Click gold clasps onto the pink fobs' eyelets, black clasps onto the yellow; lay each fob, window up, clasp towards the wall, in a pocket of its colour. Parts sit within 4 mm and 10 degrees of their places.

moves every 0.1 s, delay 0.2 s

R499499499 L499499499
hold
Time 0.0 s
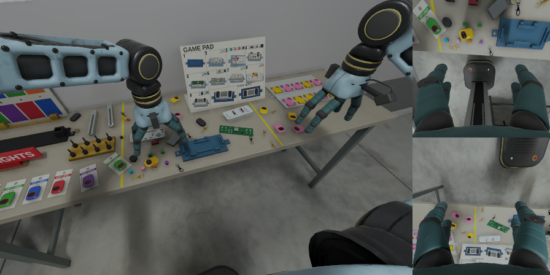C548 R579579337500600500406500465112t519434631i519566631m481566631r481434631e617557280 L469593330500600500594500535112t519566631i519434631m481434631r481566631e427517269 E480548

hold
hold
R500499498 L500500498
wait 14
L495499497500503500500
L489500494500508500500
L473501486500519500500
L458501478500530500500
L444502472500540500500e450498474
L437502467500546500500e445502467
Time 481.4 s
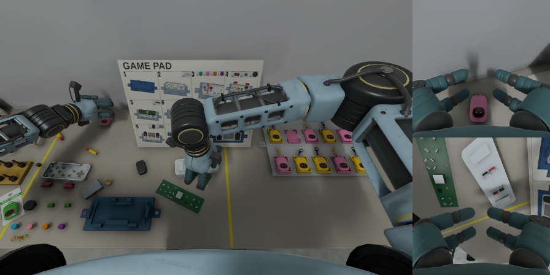C557 R494619297515599498534496594016t518483609i519516609m481516609r481484609e561554304 L407620368522552583597500474037t518527611i519473611m481473611r481527611e376560255 E500556

R442500476497483500500
R458500482498487500500
R476500489
hold
hold
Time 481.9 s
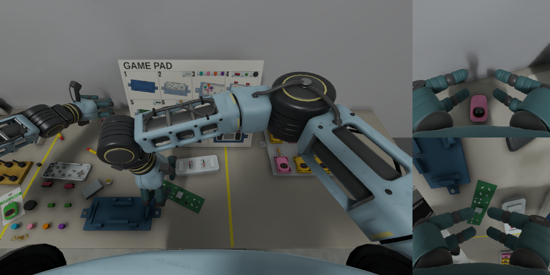C556 R472619289518598498513500599016t518483609i519516609m481516609r481484609e539556301 L407620368522552583597500474037t518527611i519473611m481473611r481527611e377560255 E500556

hold
hold
L501500500t500496498i500504498m500504498r500496498
L501502502t500490498i500510498m500510498r500490498
L501506506m500510498
L501511510t500498498i500504498m500504498r500496498
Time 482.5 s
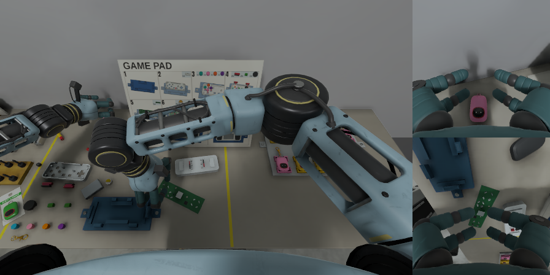C557 R470620288518598498511500599016t518483609i519516609m481516609r481484609e536557300 L407620368522552583597500474034t518525610i519475610m481475611r481526611e377560255 E500556

L501514511t500496498i500506497m500506497r500494497
L501516509501499500500t500498499i500502499m500502499r500498499
L501517505t500495499i500505498m500505498r500495498
L501517501t500495498i500506497m500506497r500493497
L501514499t500501501i500499501m500499501r500500501
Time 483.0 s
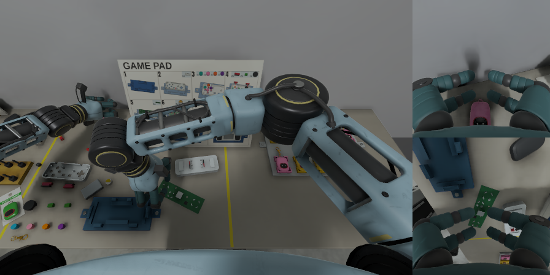C557 R470620288518598498511500599016t518483609i519516609m481516609r481484609e536557300 L407626372522552583597500474017t518516608i519484608m481484608r481517608e379563259 E500556

L500510499
L500506498t500503502
L500503496
L498500490
L495499485
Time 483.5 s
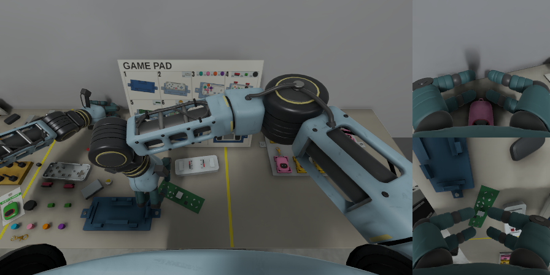C557 R470620288518598498511500599016t518483609i519516609m481516609r481484609e536557300 L407631372522551583597500475017t518516609i519484608m481484608r481516609e380568260 E500556

L493499481
L493499479
L493499478
L493499480
L495499484
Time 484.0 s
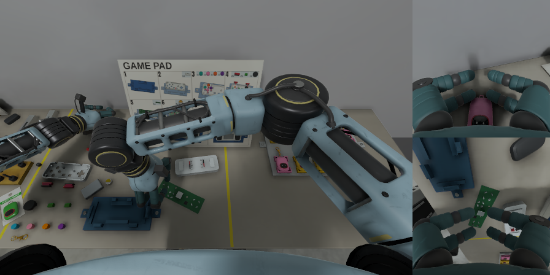C557 R470620288518598498511500599016t518483609i519516609m481516609r481484609e536557300 L404631365521551583597500475017t518517609i519483609m481483609r481516609e377567253 E500556

L497499490
L500497494
L501493497
L501483498
L501474498498500501500t500506500i500494500m500494500r500507500
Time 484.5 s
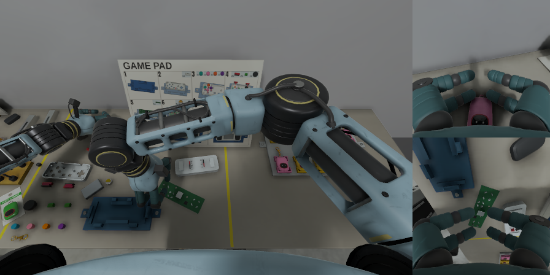C556 R470620288518598498511500599016t518483609i519516609m481516609r481484609e536557300 L402631361521551583597500475017t518517609i519483609m481483609r481516609e376566250 E500556

L499471497494500502500t500511503i500489503m500489503r500511503e495472500
L499474494488500503500
L499482490480500505500t500506502
L501489487473500506500
L501493486469501507500
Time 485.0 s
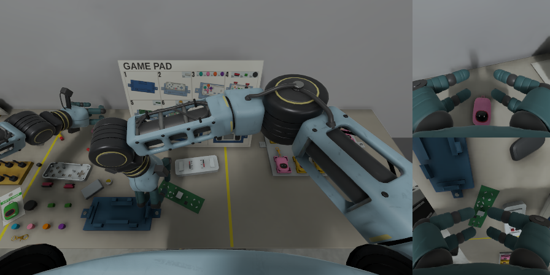C556 R470620288518598498511500599016t518483609i519516609m481516609r481484609e536557300 L401621360518562577597501476037t518527612i519474611m481474611r481526611e375556249 E500556

L501495486467501508500
L500496486467501509500
L499497486466500509500
L498498487467500509500
L498501488467499509500
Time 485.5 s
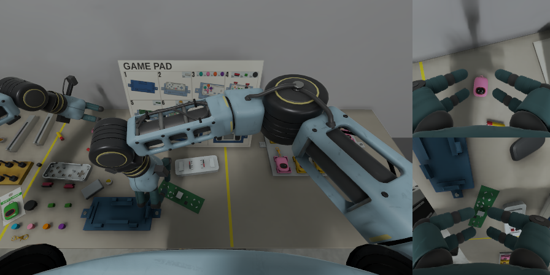C557 R470620288518598498511500599016t518483609i519516609m481516609r481484609e536557300 L400621353510591540597500474039t518527612i519473611m481473611r481527612e377555258 E500556

L499508489471499508500
L499516492477499507500
L500519494485499505500
L500517496
L501510498
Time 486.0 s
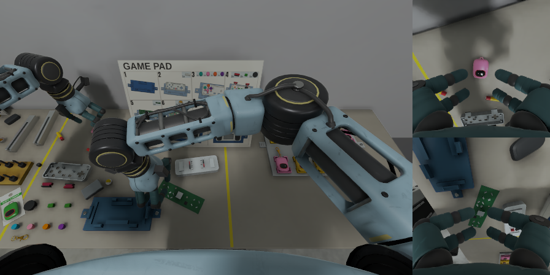C557 R470620288518598498511500599016t518483609i519516609m481516609r481484609e536557299 L399625348500600503597500475039t518527612i519473611m481473611r481527612e384557272 E500556

hold
L501501499
hold
hold
hold
hold
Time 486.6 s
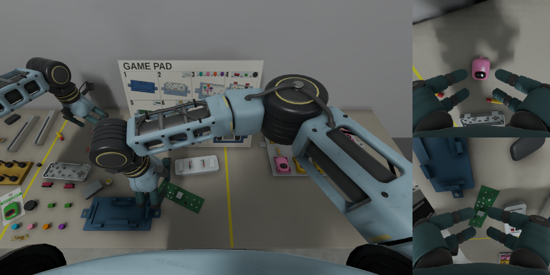C557 R470620288518598498511500599016t518483609i519516609m481516609r481484609e536557299 L399628348499600500597501475039t518527612i519473611m481473611r481527612e385558274 E500556

L501501500500502500500
L501505501500504500500
L501512501500506500500
L500518501500506500500
L500521501
L500521500
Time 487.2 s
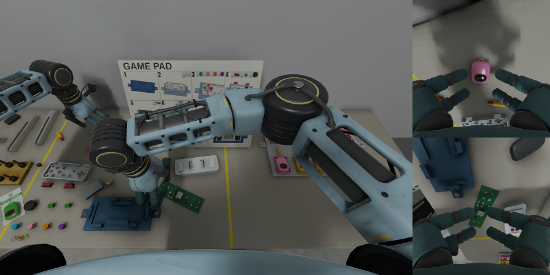C557 R470620288518598498511500599016t518483609i519516609m481516609r481484609e536557299 L399632349499600500595501470039t518527612i519473611m481473611r481527612e386559275 E500556

L501515499500501500500
L501508499
L501503499
hold
Lr500501500
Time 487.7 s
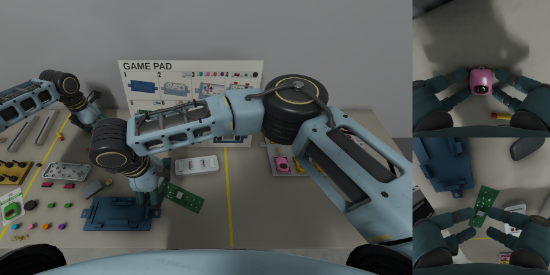C557 R470620288517598498511500599016t518483609i519516609m481516609r481484609e536557300 L399638349500600500595500468038t518527611i519473611m481473611r481527612e387562276 E500556

hold
hold
hold
Lr500501500
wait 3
L500501499t500497498i500503498m500503498r500498498
L499503499r500497498
L500504499t500497498
Lt500496499i500504499m500504499r500496499
Lt500495500i500505500m500505500r500495500
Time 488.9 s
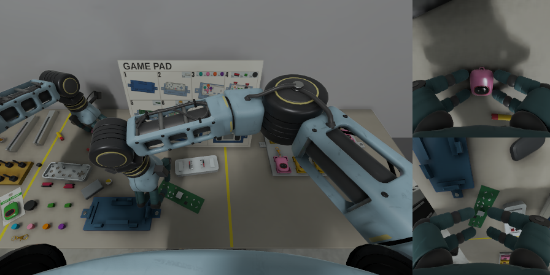C557 R470620288518598498511500599016t518483609i519516609m481516609r481484609e536557300 L398638349500600500595500468034t518525610i519475610m481475610r481525610e387562276 E500556

Lt500495500i500505500m500505500r500495500
L500502499t500498499i500504498m500504498r500497498
Lt500494495i500512493m500511493r500489493
Lt500489491i500518487m500518487r500483487
Li500518488r500483488
Lt500492496i500514492m500513492r500486492
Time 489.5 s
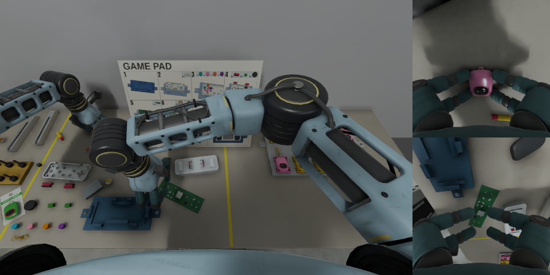C556 R470620288517598498511500599016t518483609i519516609m481516609r481484609e536557300 L398638349500600500595500468028t518522609i519478609m481478609r481522609e387562276 E500556

Lt500494497i500509495m500508496r500491495
Lm500509495r500490494
Lt500494496i500510494
Lt500493496i500511493m500510494r500489493
hold
L500502498t500493495i500512492m500511493r500487492
L500501498
L500499498t500492495i500513492m500512492r500486491
L501492498
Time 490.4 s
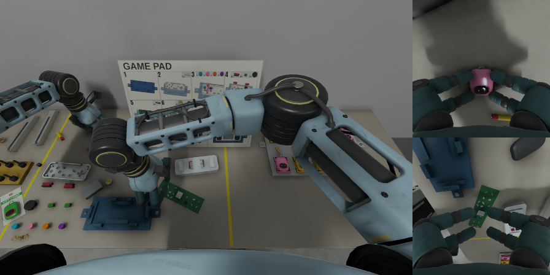C556 R470620288517598498511500599016t518483609i519516609m481516609r481484609e536557300 L398638349500600500595500468023t518519607i519481607m481482606r481519607e387562276 E500556

L501483498t500491494i500514490m500513491r500485490
L504468491e492486492
L510456478e485482481
L523448460500502500500e479481469
L539446443500503500500e477482460
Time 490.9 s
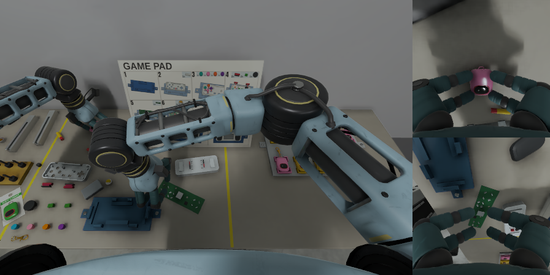C557 R470620288518598498511500599016t518483609i519516609m481516609r481484609e536557299 L399633348500600500595500468023t518519607i519481607m481482606r481519607e386560274 E500556

L554453435499504500500e482487464
L563466437499504500500e489491476
L568480448498504500500
L569490461498504499500
L568496476498505499500
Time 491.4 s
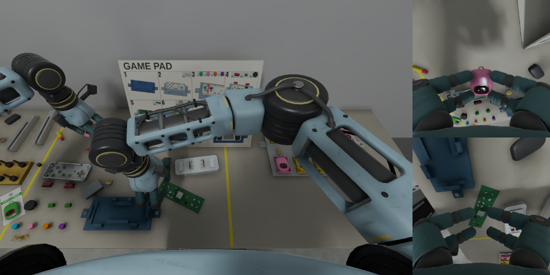C556 R470620288518598498511500599016t518483609i519516609m481516609r481484609e536557300 L415614328499600502593502464023t518519607i519481607m481482606r481519607e378553260 E500556

L563499489
L552500497499504499500
L536500501
L520499501
L509499500
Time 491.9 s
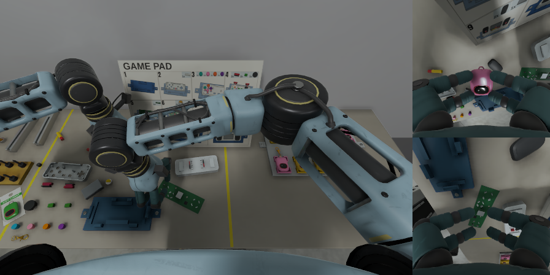C557 R470620288518598498511500599016t518483609i519516609m481516609r481484609e536557300 L442611318499600500591501458023t518519607i519481607m481482606r481519607e382554270 E500556

hold
hold
hold
hold
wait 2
R502500499
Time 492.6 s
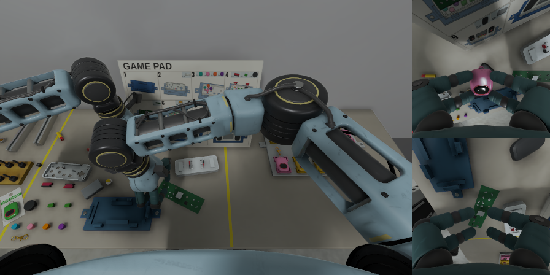C557 R470620288518598498511500599016t518483609i519516609m481516609r481484609e536557300 L447611318500600500590500457023t518519607i519481607m481482606r481519607e385554274 E500556

Li500515489m500514491r500485489
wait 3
B499502500
B497508500
B495516500
B492525501
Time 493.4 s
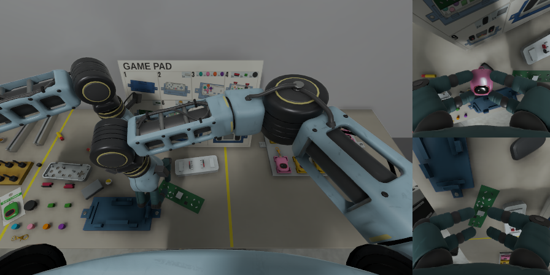C557 R470620288517598498511500599016t518483609i519516609m481516609r481484609e535557299 L446611318500600500590500457023t518519607i519481607m481482606r481519607e383554273 E500556

B488533501
R498500499 B486540501
B484546501
B482551501
B481555501
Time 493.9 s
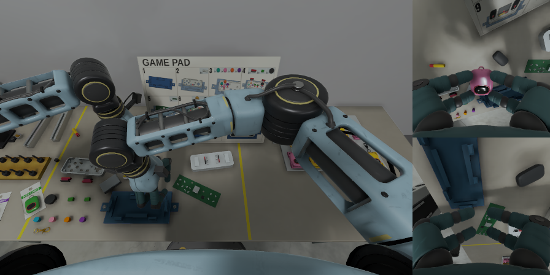C557 R470620288517598498511500599016t518483609i519516609m481516609r481484609e533557299 L446611318500600500590500457023t518519607i519481607m481482606r481519607e381554272 E500556

B480557501
B479558501
R501499499 B479559501
B480558501
B481556501
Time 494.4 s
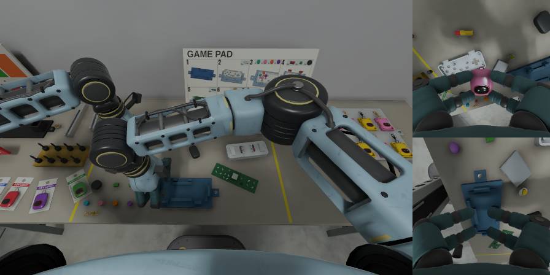C557 R470620288518598498511500599016t518483609i519516609m481516609r481484609e533557298 L447611318500600500590500457023t518519607i519481607m481482606r481519607e381554272 E500556

B482552501
B483547501
B485542501
B488535501
B491528501
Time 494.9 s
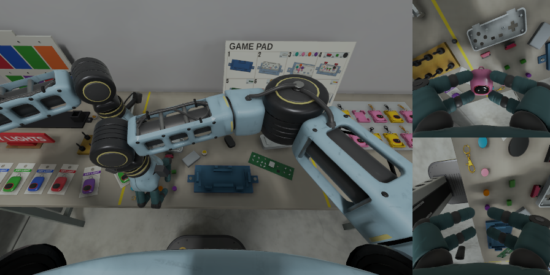C557 R471620288518598498511500599016t518483609i519516609m481516609r481484609e537557300 L447611318500600500590500457023t518519607i519481607m481482606r481519607e386554274 E500556

B493520500
B496511500
hold
hold
hold
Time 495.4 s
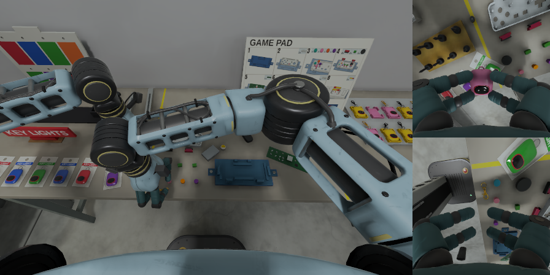C556 R471620288518598498511500599016t518483609i519516609m481516609r481484609e538557300 L447611318500600500590500457023t518519607i519481607m481482606r481519607e386554274 E500556

hold
hold
R495499500 L499499504
R492499501 L500499513
R492500501 L498499530
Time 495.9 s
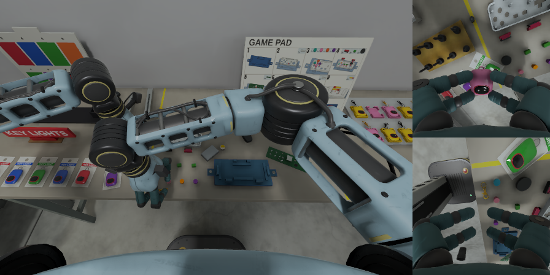C557 R470620288518598498511500599016t518483609i519516609m481516609r481484609e536557299 L447611318500600500590500457023t518519607i519481607m481482606r481519607e385554274 E500556

R494502501 L496500544
R497507500 L495500548
R500514500 L495499543
R501519499 L497499529
R501520498
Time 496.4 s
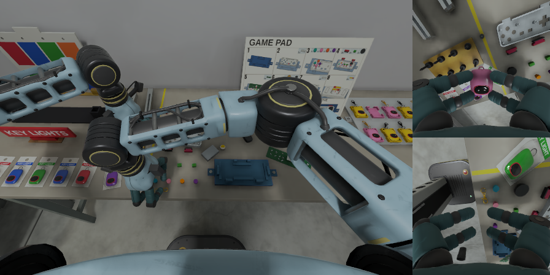C557 R467621289518598498511500599016t518483609i519516609m481516609r481484609e533558298 L445612333500600499590500457023t518519607i519481607m481482606r481519607e391555281 E500556

R501515498
R501509499
L501499500
hold
R501500499
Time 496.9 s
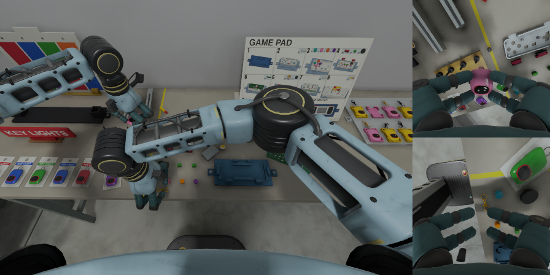C557 R467628289518598498511500599016t518483609i519516609m481516609r481484609e533561298 L444611339500600500590500457023t518519607i519481607m481482606r481519607e392555283 E500556

hold
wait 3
R503501498500500499500
R506503497500500497500
R512507495499499494500
R518512493499498491500
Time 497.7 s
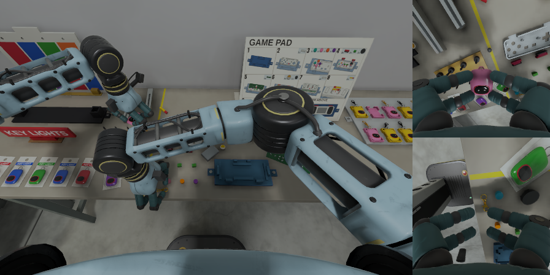C557 R467628289518598498511500599016t518483609i519516609m481516609r481484609e533561298 L444611339500600500590500457023t518519607i519481607m481482606r481519607e392555283 E500556

R519516492499498491500
R516517493499498492500
R511516495
R505513497
R502508499500500499500
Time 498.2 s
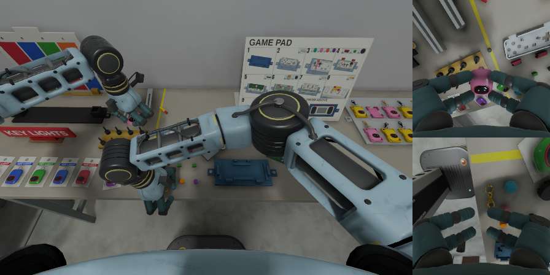C557 R474634286529596497509500600016t518483609i519516609m481516609r481484609e532564297 L444611339500600500590500457023t518519607i519481607m481482606r481519607e392555283 E500556

hold
R504502500 Lt500491495i500515488r500485488
R507501500i500503502
R511501500i500503503
R513500500i500504503
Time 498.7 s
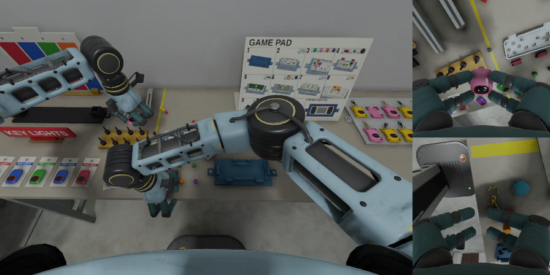C556 R475637286531595497508500600015t518483609i519514607m481516609r481484609e532565297 L444611339500600500590500457023t518519607i519481607m481482606r481519607e392555283 E500556

R512500500i500504504e507496504
R508499500i500504503
R505496500
R502490500i500503503
R500478501500499501500
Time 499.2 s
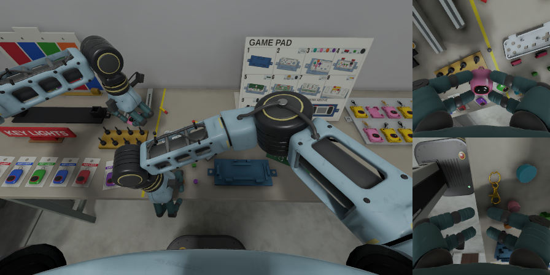C557 R479637286530595497508500600017t518483609i519516609m481516609r481484609e535564298 L444611339500600500590500457023t518519607i519481607m481482606r481519607e392555283 E500556

R496468503500497503500i500499499
R489469508500491507500
R482477512500486511500i500498498
R483493512500487510500
R487505509500490507500 L501499499
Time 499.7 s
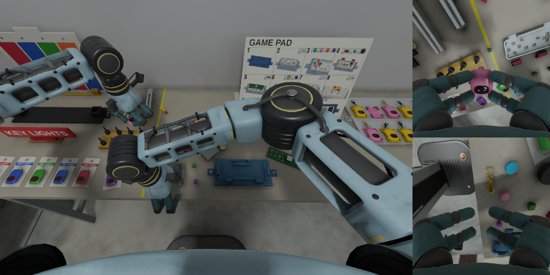C557 R478628288527596498504500600018t518483609i519518610m481516609r481484609e537560299 L444611339500600500590500457023t518519607i519481607m481482606r481519607e392555283 E500556

R494508505501495504500
R498506501
hold
hold
hold
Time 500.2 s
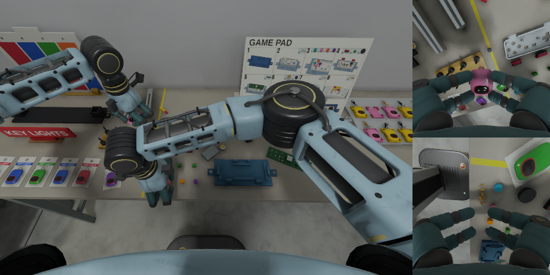C557 R472628291518598502491500600017t518483609i519517609m481516609r481484609e537560299 L444611339500600500590500457023t518519607i519481607m481482606r481519607e392555283 E500556

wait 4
R501500499499498501500
R501500499497496501500
R501501498493491502500
R501502497490486503500
R501503497487480505500
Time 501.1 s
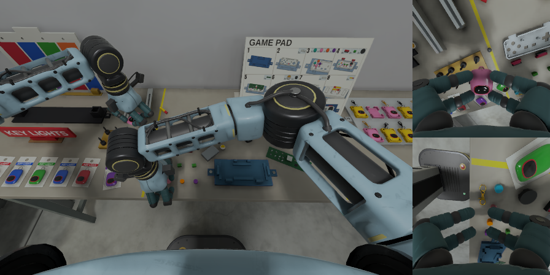C557 R472628291517599501489501599017t518483609i519517609m481516609r481484609e538560300 L444611339500600500590500457023t518519607i519481607m481482606r481519607e392555283 E500556

R501503497486477506500
R502503497485476507500
R502503496485476508500
R502503496485476509500e509508501
R501503496485477510500
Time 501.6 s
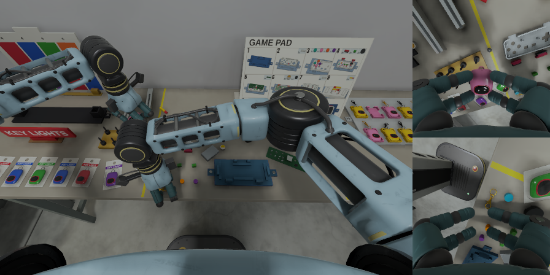C557 R472630290512598487462517591017t518483609i519517609m481516609r481484609e541564300 L444611339500600500590500457023t518519607i519481607m481482606r481519607e392555283 E500556

R501504497485477511500
R501504496486477512500
R502504496486477513500
R501504496487477514500
R501504497487477515500
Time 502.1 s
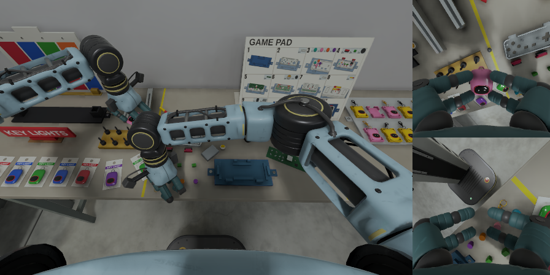C557 R472631288505594467428527564017t518483609i519517609m481516609r481484609e545569300 L444611339500600500590500457023t518519607i519481607m481482606r481519607e392555283 E500556

R501504496487478516500
R502503496488478516500
R502504496488479517500
R502504496489480517500
R501504496490482516500
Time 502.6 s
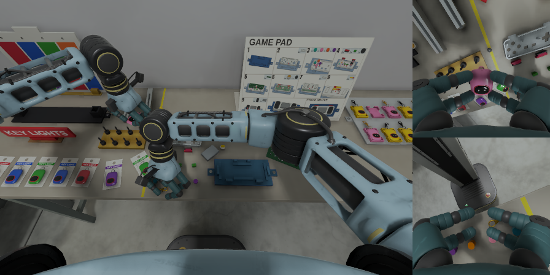C557 R472633286499587451408519535017t518483609i519517609m481516609r481484609e547574299 L444611339500600500590500457023t518519607i519481607m481482606r481519607e392555283 E500556

R501504497493487513500
R501503498495492509500
R501502498
R501502499499498502500
hold
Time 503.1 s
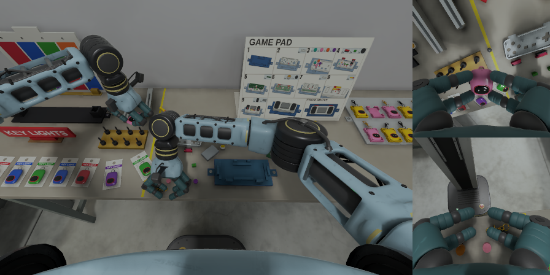C557 R472634285495579439401501510017t518483609i519517609m481516609r481484609e548580297 L444611339500600500590500457023t518519607i519481607m481482606r481519607e392555283 E500556

R502501499
R505501499
R508501499
R512501499m500501501
R514501499e511498502
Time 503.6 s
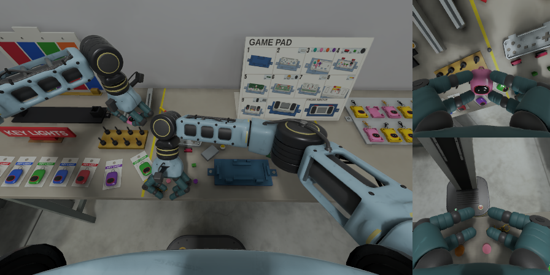C557 R473635285494579438400499508017t518483609i519517609m481516609r481484608e549580297 L444611339500600500590500457023t518519607i519481607m481482606r481519607e392555283 E500556

R512501499
R508500499
R504494499r500498502
R502487499
R501474499501502498500r500499500
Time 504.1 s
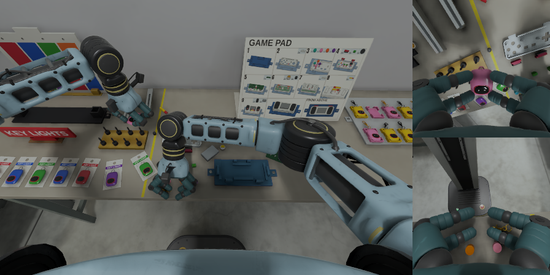C557 R477635285494579438400499508017t518483609i519517609m481517609r481484609e552580297 L444612339500600500590500457023t518519607i519481607m481482606r481519607e392555283 E500556

R501465500503505495500 Li500516487m500513492
R499465501507512488500m500499499r500501499
R497471502511520481500
R496481503516529476500e491470509
R496490504519535474500
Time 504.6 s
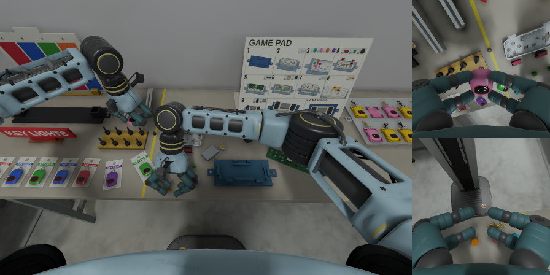C557 R477625286495581442401505514017t518483609i519517609m481517610r481483609e554575299 L444612339500600500590500457022t518519607i519481607m481482606r481519607e392555283 E500556

R495495505522538475500
R495498505523540476500
R495499504524541479500
R495500504525542482500
R495503504526542485500
